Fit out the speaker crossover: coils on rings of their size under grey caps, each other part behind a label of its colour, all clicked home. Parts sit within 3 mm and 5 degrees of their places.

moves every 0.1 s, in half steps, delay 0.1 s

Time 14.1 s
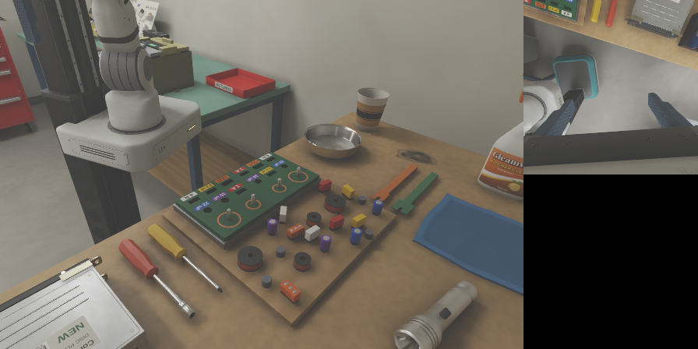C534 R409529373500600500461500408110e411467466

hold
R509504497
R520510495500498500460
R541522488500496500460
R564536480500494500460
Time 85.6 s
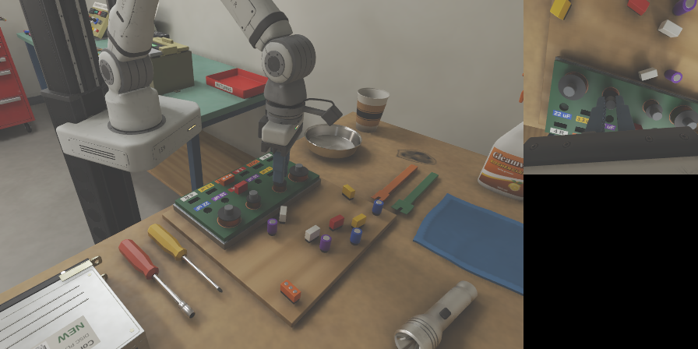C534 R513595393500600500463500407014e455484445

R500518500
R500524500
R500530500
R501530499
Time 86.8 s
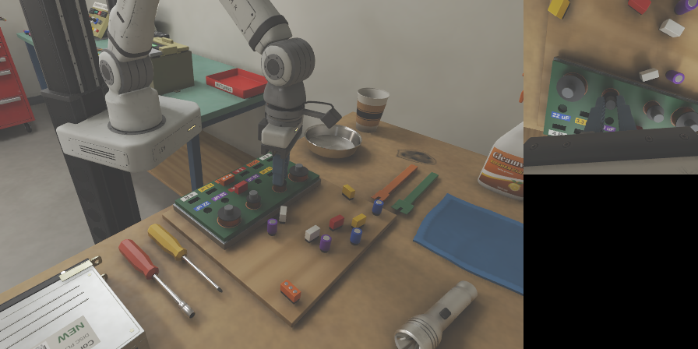C534 R513596393500600500463500407025e455484445

R500498500
R500496500
R500486500
R500474497
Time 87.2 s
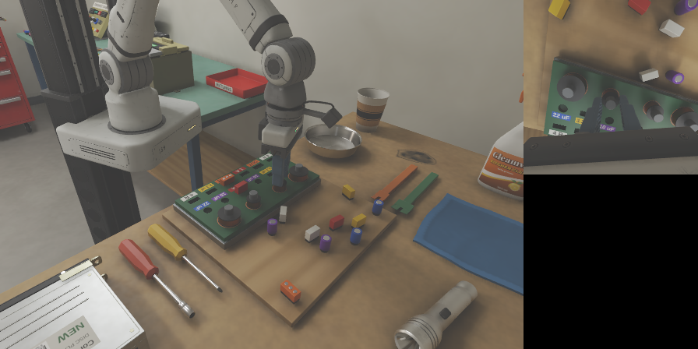C534 R513595393500600500463500407025e455484445

R497468489500496500500
R495470474500488500500
R492482449500478500500
R487494429500470500500
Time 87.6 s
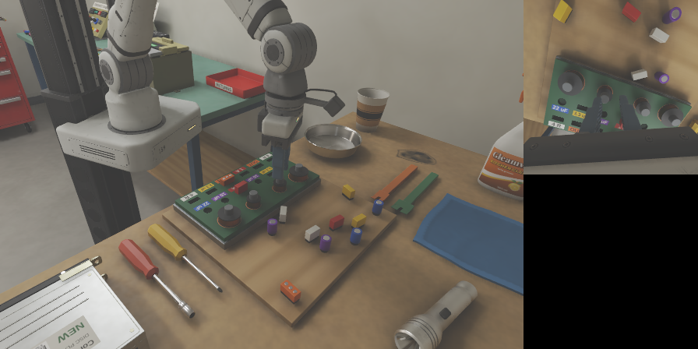C534 R512588387500600500472500404025e453484444

R487504418500468500500
R486510419500466500500
R487524429500470500500
R490536443500476500500
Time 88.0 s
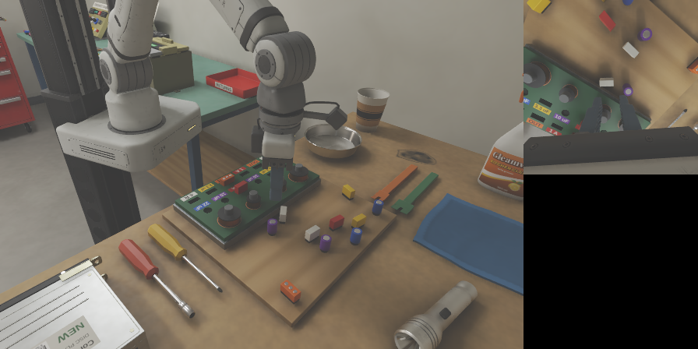C534 R509591370500600500495500400025e454490433

R495536466500486500500
R499528487
R499514499
hold
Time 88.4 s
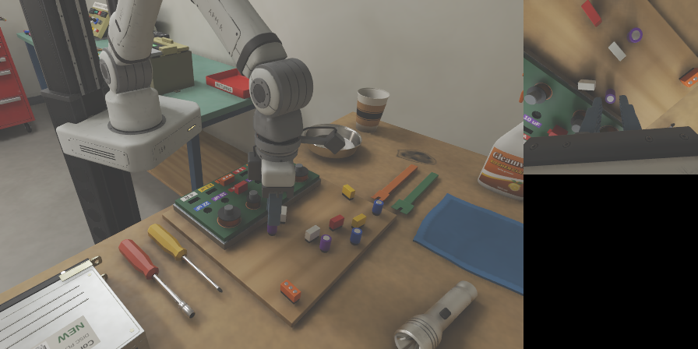C534 R508597366500600501502501400025e456494429

hold
hold
R501514501
R501528501
R499530501
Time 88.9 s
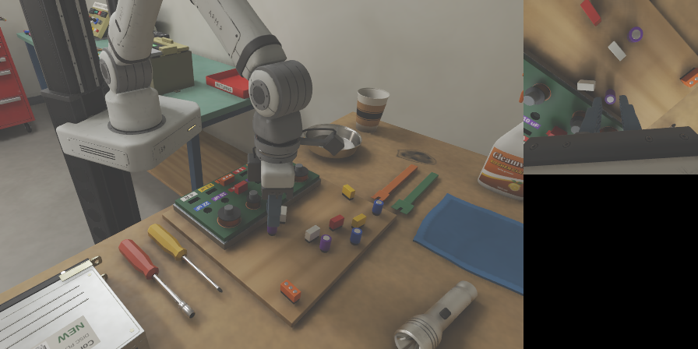C534 R508599366500600500501500400025e457495428

R499522501
R500512500
R500508500
hold
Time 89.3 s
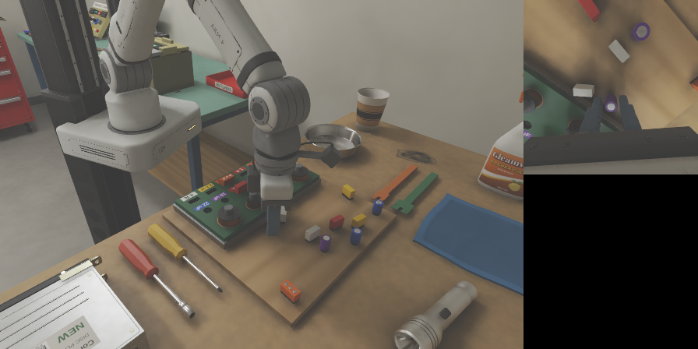C534 R508603366500600500501500400025e457496428

hold
R500498500500500500475
hold
R500500500
hold
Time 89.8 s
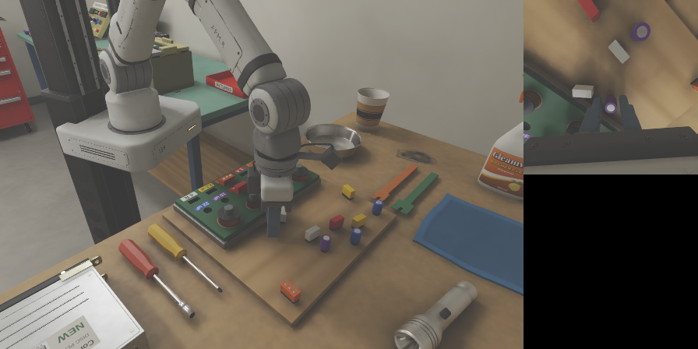C534 R508604366500600500501500400021e457496428

hold
hold
R500498500
R499486501
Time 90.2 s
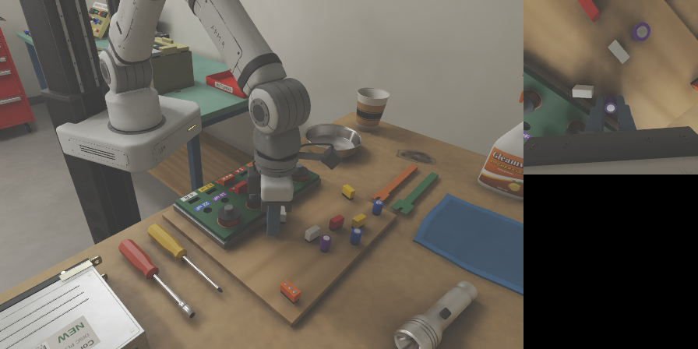C534 R508604366500600500501500400016e457496428

R497470503
R490446507500498500500
R480428514500496500500
R460432528500494500500
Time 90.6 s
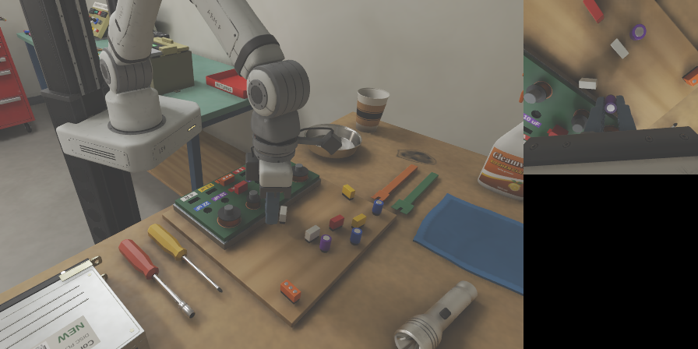C534 R506593367500600500503500400016e454491432

R441450540500490500500
R428478550500488500500
R427502554500488500500
R437524547501490501500
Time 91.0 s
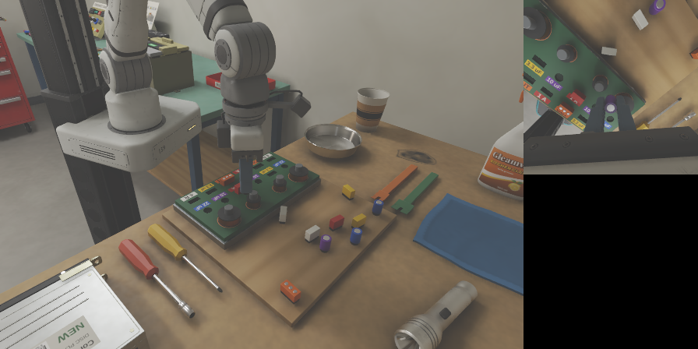C534 R492587377501600500511500401016e443481442

R454538533501492501500
R476538518
R490528507
R499514501
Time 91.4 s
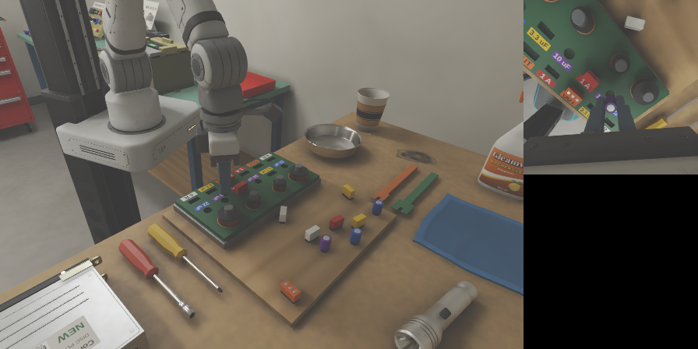C534 R486594382500600500514500401016e441479443

hold
hold
hold
R500504500
R500510500
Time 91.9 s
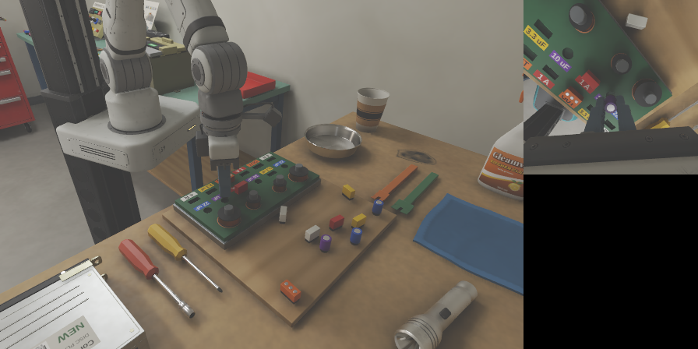C534 R486595382500600500514500401016e442480442

R499512501
R499512501
R500514500
R500516500
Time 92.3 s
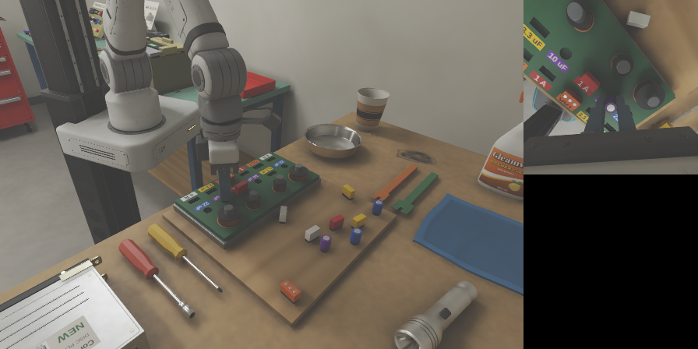C534 R485598382500600500514500401016e442481441

R500520500
R500526500
R500528500
R500528500
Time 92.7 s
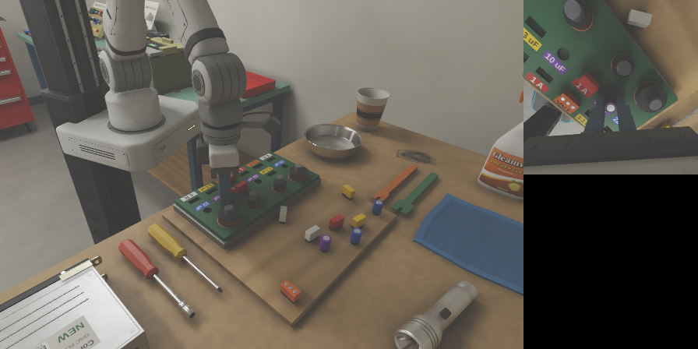C534 R486599382500600500514500401016e443481440

R500530500
hold
hold
R500516500
R500504500
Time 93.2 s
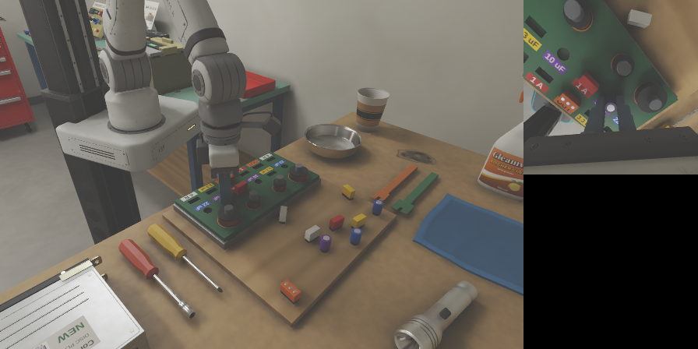C534 R486599382500600500514500401016e443481440

R500500500
R500498500500498500511
hold
hold
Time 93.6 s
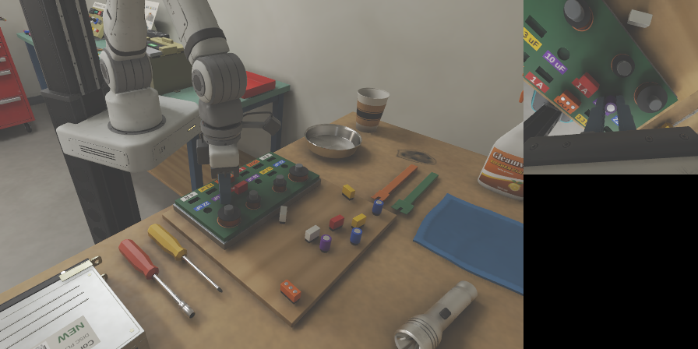C534 R486599382500600500515500401025e443481441

hold
R500498500
R500484500
R500468500
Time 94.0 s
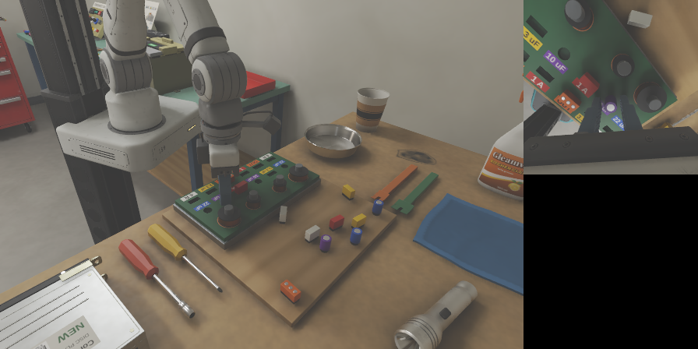C534 R486598382500600500515500401027e442480441

R503452500
R514446497500498500496
R544458491500490500500
R575476483500482500500
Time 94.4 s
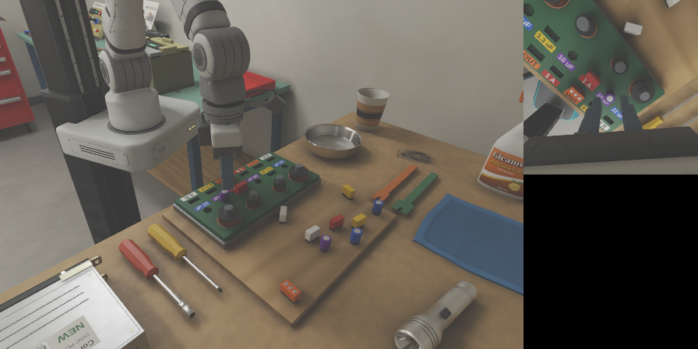C534 R490588381501600500518500402027e442479444

R597492476501478501500
R604498475500476500500
R605500477499474499500
R605502477499474499500
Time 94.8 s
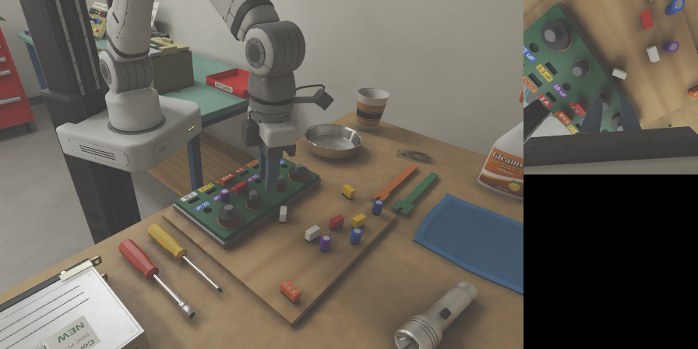C534 R511587376500600500536500407023e454487438

R605508474500476500500
R604516475500478500500
R588530479499480499500
R567542486499484499500
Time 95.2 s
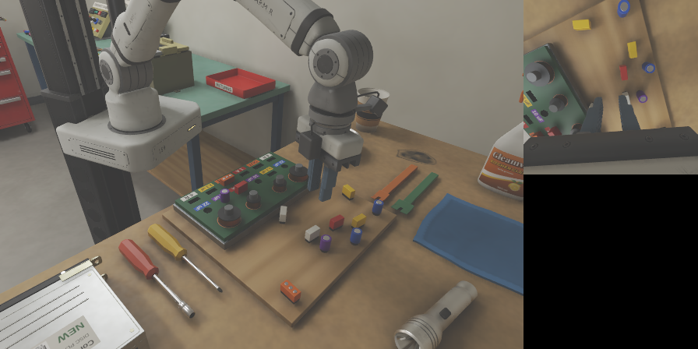C534 R533590371499600500551500414023e468502431

R538542491500490497500
R516532496
R501514499
R500504500500500500500
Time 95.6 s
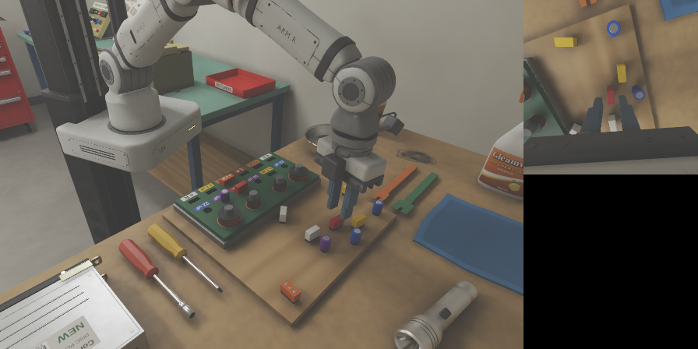C534 R538597370500600500555500416023e472508429

hold
hold
R497512500
R497526500
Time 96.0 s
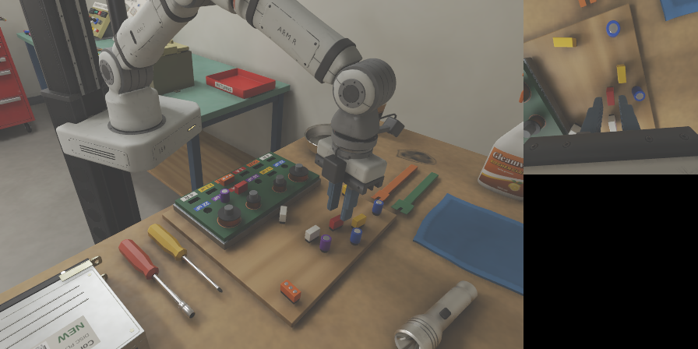C534 R538598370500600500555500416023e473508429

R499530499
R500524500
R500514500
R500508500
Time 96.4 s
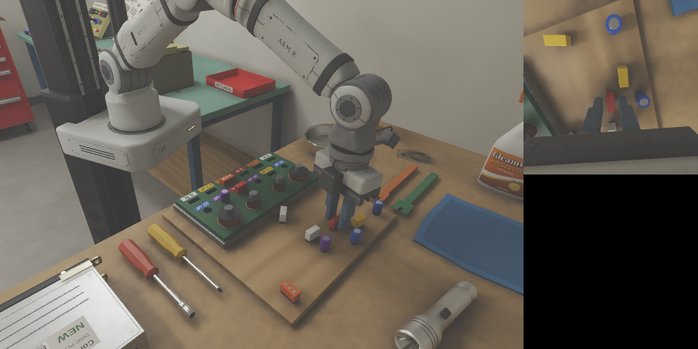C534 R538603370500600500555500416023e474510428

hold
hold
R500498500500500500477
hold
hold
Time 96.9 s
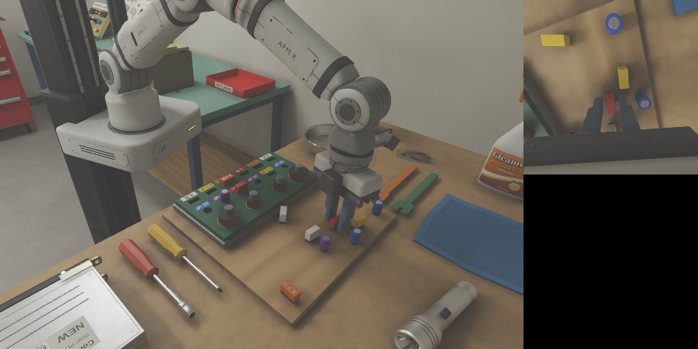C534 R538604370500600500555500416022e474510428

hold
hold
hold
R499498501
R499484501
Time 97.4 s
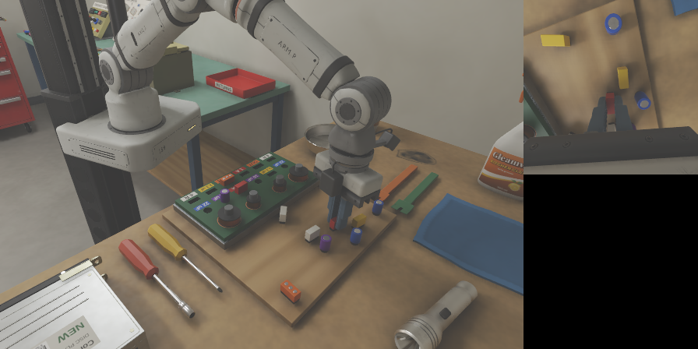C534 R538604370500600500555500416011e474510428

R494468503
R481446515500498500500
R464432529500496500500
R445438544500492500500
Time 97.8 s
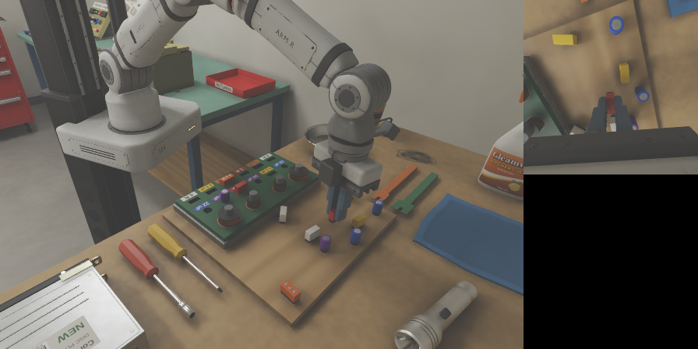C534 R536596372500600500556500417011e469502432

R430458557500490500500
R422478564500488500500
R418490568501488501500
R418496568501488501500
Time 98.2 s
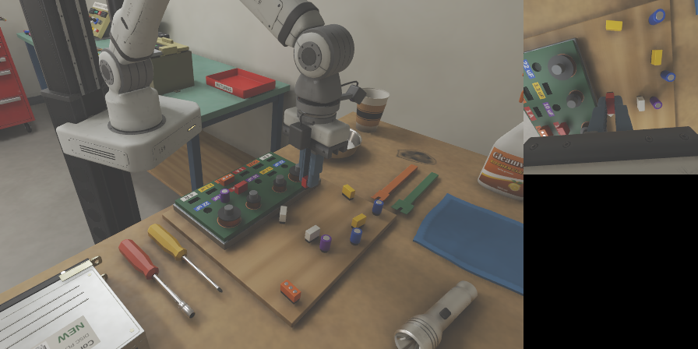C534 R521588384501600500562499421011e456486442

R420498566501488501500
R418500568500488500500
R421504565500488500500
R434520555501490501500
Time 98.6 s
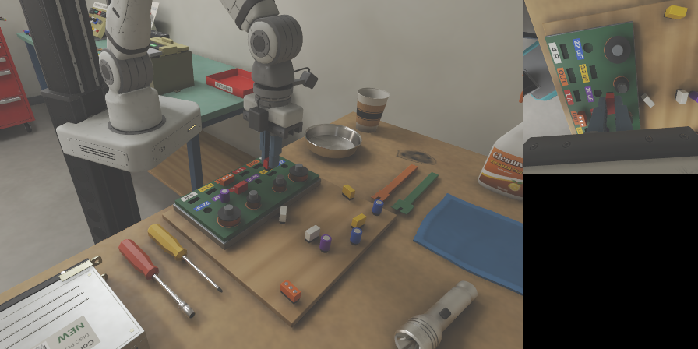C534 R503587399501600500569499427011e444476453

R453534540501492501500
R474536522
R489528508
R499516501
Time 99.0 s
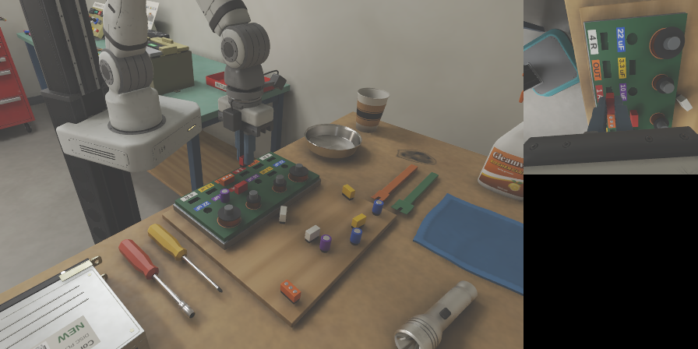C534 R494594406500600500572500431011e442475455

hold
R500500500
hold
hold
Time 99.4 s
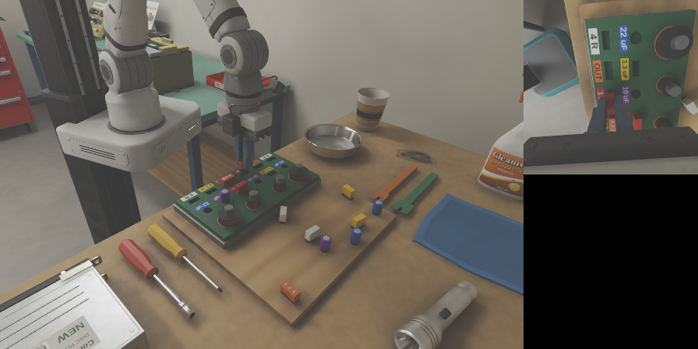C534 R494595406500600500572500430011e442475455

R500504500
R500510500
R500514500
R501512499
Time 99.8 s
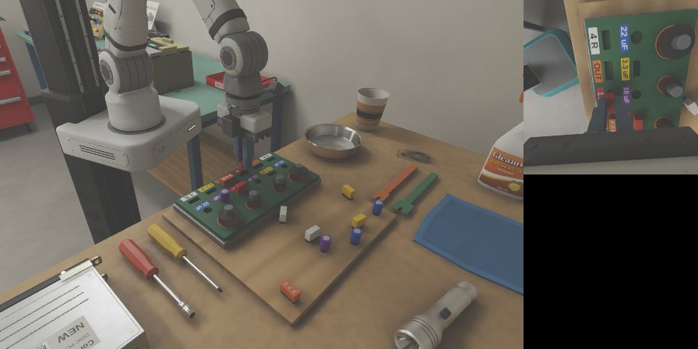C534 R494597406500600500572500430011e443476454

R501512499
R500514500
R499516501
R500518500
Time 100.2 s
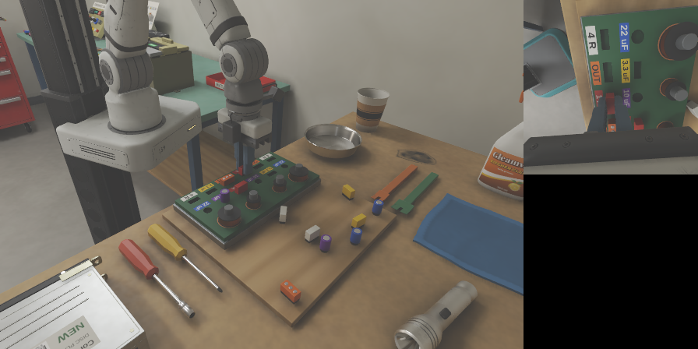C534 R494599406500600500572500430011e444476453

R500526500
R500530500
R499530499
hold
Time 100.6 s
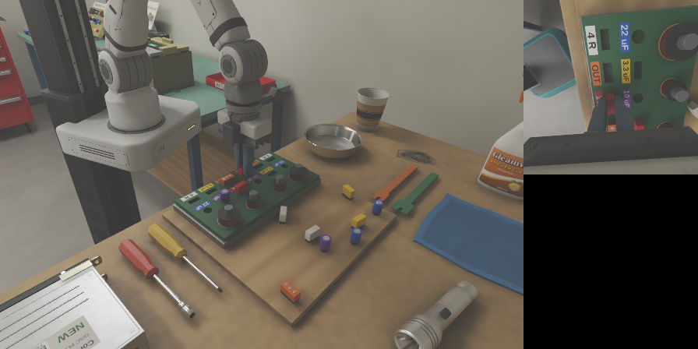C534 R494599406501600500572499431011e445476452

hold
R499516499
R499504499
R499500499
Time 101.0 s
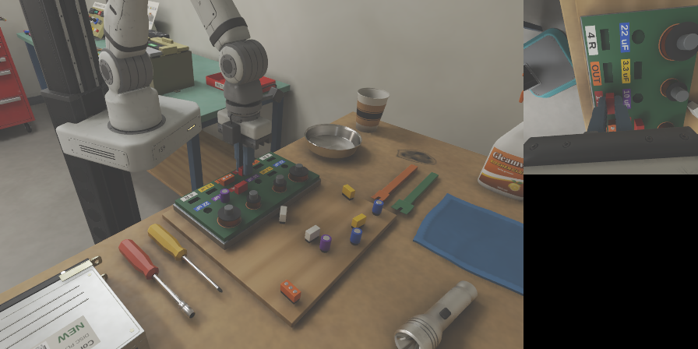C534 R494599406500600500572500431011e444476453

R499500499500500500510
hold
hold
R500498500
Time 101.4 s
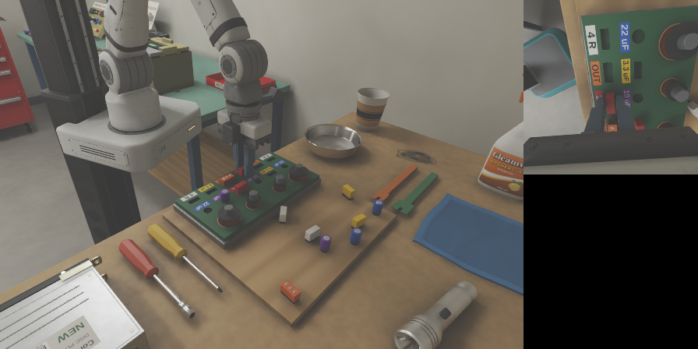C534 R494599406501600500572500431021e444476453

R500496500
R500484500
R500472500
R506464497
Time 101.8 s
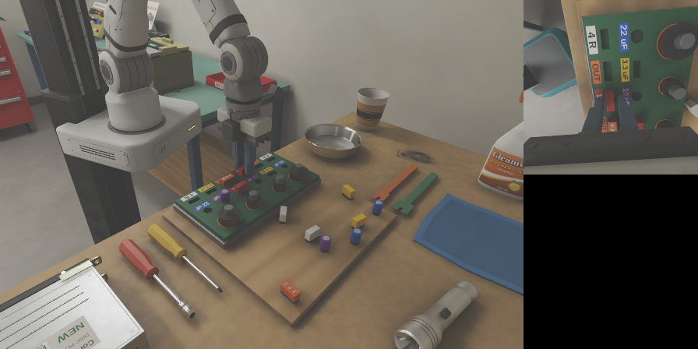C534 R494596406500600500572500431021e443475454

R516462490500502500503
R542472474500504500500
R564484460501506501500
R580496448501508501500
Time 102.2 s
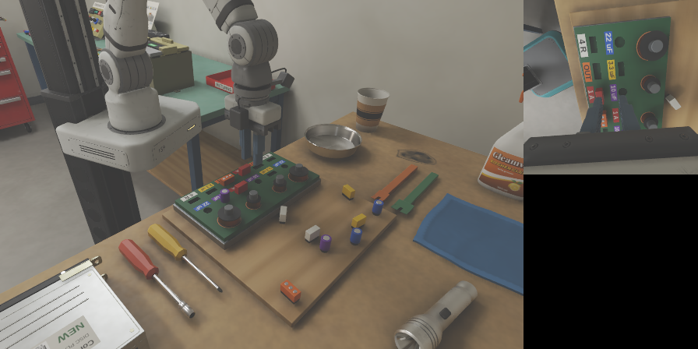C534 R502590401500600500570500429024e446477452

R586500445500510500500
R587500444499510499500
R587500444499508499500
R587500444500508500500
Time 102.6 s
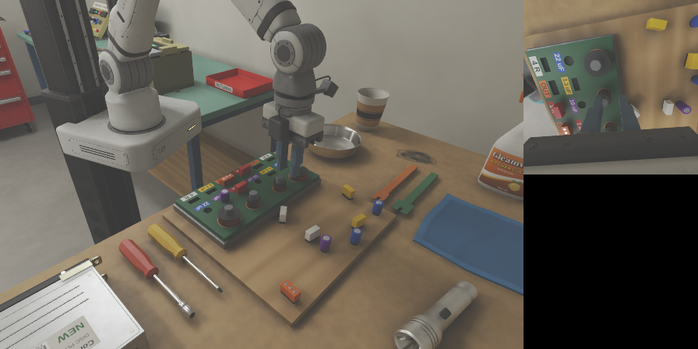C534 R521590389500600500565500424024e458487443

R587500444500508500500
R587504444499508499500
R584510446499508499500
R576518452499508499500
